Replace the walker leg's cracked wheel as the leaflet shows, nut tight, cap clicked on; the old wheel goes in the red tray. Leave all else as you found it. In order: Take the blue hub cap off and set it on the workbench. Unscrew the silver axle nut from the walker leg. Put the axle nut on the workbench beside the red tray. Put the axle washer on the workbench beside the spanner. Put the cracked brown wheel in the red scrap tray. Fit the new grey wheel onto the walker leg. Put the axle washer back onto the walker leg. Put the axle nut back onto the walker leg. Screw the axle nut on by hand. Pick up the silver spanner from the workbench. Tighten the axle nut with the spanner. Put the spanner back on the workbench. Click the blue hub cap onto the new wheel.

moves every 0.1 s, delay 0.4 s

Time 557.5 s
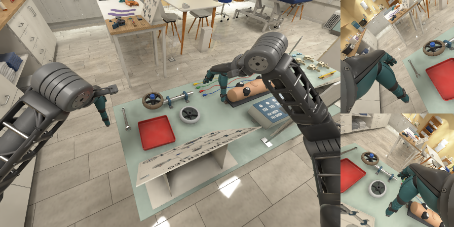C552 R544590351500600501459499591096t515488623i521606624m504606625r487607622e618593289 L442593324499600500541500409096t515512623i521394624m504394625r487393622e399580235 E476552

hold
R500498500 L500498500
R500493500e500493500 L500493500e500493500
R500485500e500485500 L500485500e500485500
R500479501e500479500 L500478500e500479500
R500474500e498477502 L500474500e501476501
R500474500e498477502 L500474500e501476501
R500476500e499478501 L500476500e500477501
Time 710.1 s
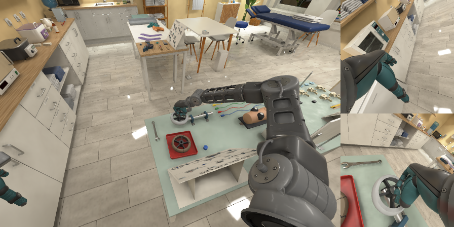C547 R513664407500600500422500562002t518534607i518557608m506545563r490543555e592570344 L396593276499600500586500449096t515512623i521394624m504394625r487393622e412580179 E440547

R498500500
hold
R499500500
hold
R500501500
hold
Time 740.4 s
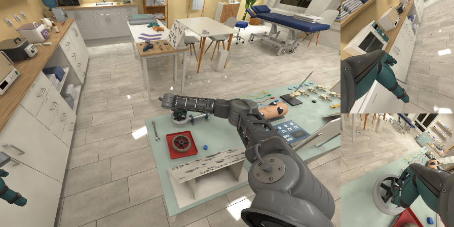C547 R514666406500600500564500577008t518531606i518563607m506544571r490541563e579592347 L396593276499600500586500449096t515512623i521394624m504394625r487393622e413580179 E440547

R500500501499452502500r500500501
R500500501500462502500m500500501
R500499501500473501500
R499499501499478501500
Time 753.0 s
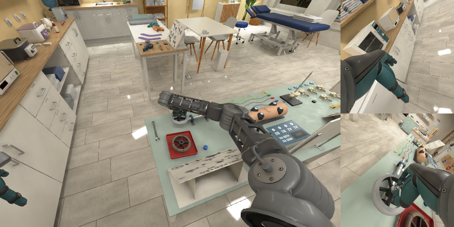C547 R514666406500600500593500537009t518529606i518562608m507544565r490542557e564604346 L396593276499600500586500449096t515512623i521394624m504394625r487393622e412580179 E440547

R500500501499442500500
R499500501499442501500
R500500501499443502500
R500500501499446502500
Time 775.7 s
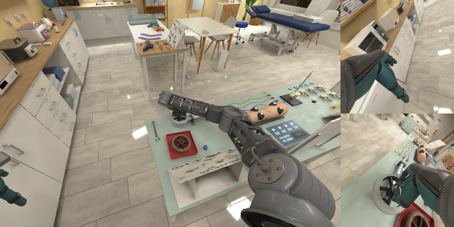C547 R513666405500600500591500542002t517535606i519559608m507544563r490544556e567605344 L396593276499600500586500449096t515512623i521394624m504394625r487393622e412580179 E440547

R500500501499443501500t500500499
R500500501499446502500
R500501501499449502500t500501500
R500500501499459501500
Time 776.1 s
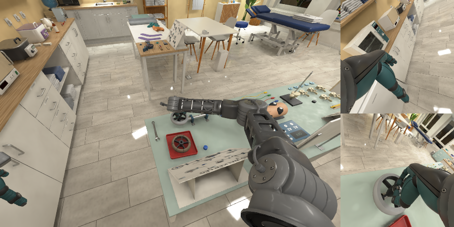C547 R513667406501600500534500594008t518530607i519562608m507544563r490544556e585588345 L396593276499600500586500449096t515512623i521394624m504394625r487393622e412580179 E440547

R500500501499470501500
R499500500499478501500i501498499
R500500500500480501500i501497499
R500500500500480501500
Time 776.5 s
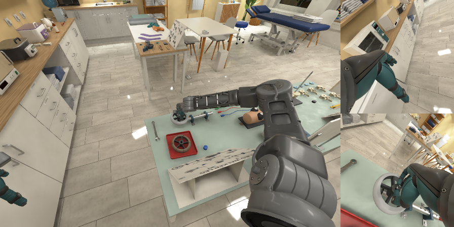C547 R513667407501600500460501592009t518530606i519564609m507544563r490544556e590571345 L396593276499600500586500449096t515512623i521394624m504394625r487393622e412580179 E440547

R500500500500481501500t500503500i499498498m500499508r500497508
R500500501500487500500t500505500i498499499m499499512r500497510
R500500500500494500500
Rt500499500
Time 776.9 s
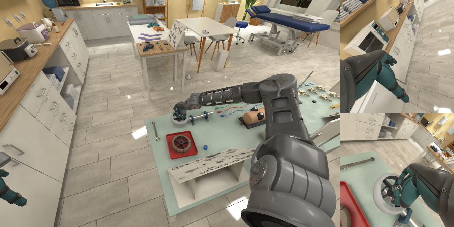C547 R513667407500600500432500573009t518530606i519564609m507544563r490544556e591569345 L396593276499600500586500449096t515512623i521394624m504394625r487393622e412580179 E440547

Rt500500499i501496498m500501500
Rt500503498i501493497m500500497r500500497
Rt501506497i502492496
Rt501504498i501496498m500500497r500500497
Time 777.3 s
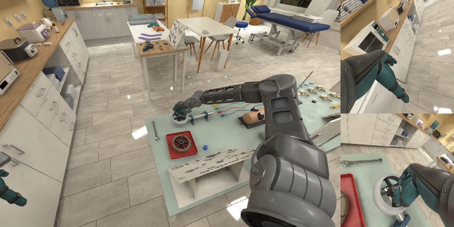C547 R513667407500600500422500562005t518534606i518564608m506543574r490541565e591570345 L396593276499600500586500449096t515512623i521394624m504394625r487393622e412580179 E440547

Rt501505498i501495499m500500497r500500497
R500500500t500505498i500495498m500500497
Rt500506498i500494498m500500497r500501497
Rm500500497r500501497
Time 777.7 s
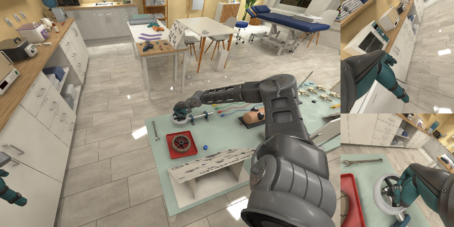C547 R513667407500600500422500562001t518535605i519560606m506543571r490541563e591570345 L396593276499600500586500449096t515512623i521394624m504394625r487393622e412580179 E440547

R500500500t501507497m500500497
Ri501493497m500500497r500501498
R500501500500504500500m500501498r500501498
R500501500500512500500
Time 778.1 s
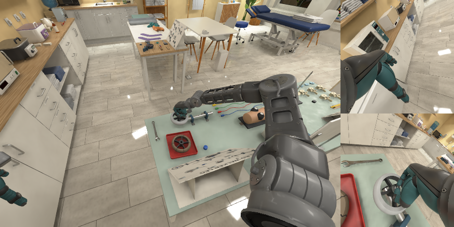C547 R513667407500600500422500562001t518535605i518559607m506543567r490541559e591570345 L396593276499600500586500449096t515512623i521394624m504394625r487393622e412580179 E440547

R501501500500518499500m500501499r500501499
R501501500500520499500
R500500500501519500500
R500500500501519500500
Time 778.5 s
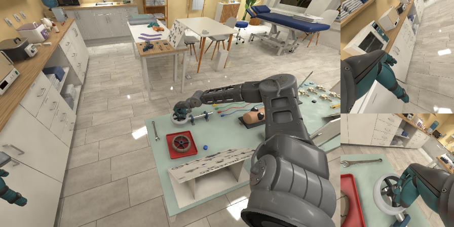C547 R513667407500600500424500565001t518535606i518559607m506544564r490543556e591569345 L396593276499600500586500449096t515512623i521394624m504394625r487393622e412580179 E440547

R500500500500520500500
R500500500500520500500
R500500500500516500500
R500500500500511500500
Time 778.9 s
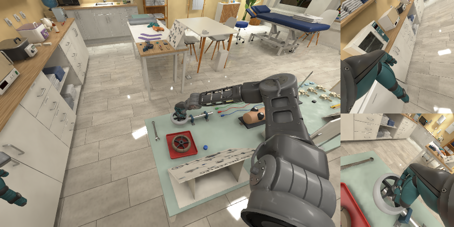C547 R513667407500600500445500583002t518535606i518559607m506545563r490543556e591570345 L396593276499600500586500449096t515512623i521394624m504394625r487393622e412580179 E440547

R500500500500508500500
R500500500501507500500
R499500500500506500500
R499500500500506500500
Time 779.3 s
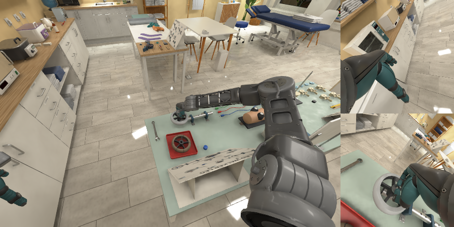C547 R513667407500600500467500594002t517534606i518559607m506545563r490543556e590573345 L396593276499600500586500449096t515512623i521394624m504394625r487393622e412580179 E440547

R500500500500509500500
R500500500500514500500
R499500499500518500500
R499500500500494500500
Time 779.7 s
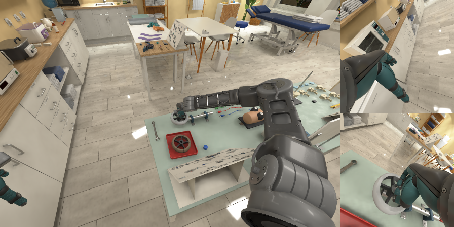C547 R513667407500600500477500597002t516534606i518559607m506545563r490543556e590574345 L396593276499600500586500449096t515512623i521394624m504394625r487393622e412580179 E440547

hold
hold
hold
hold
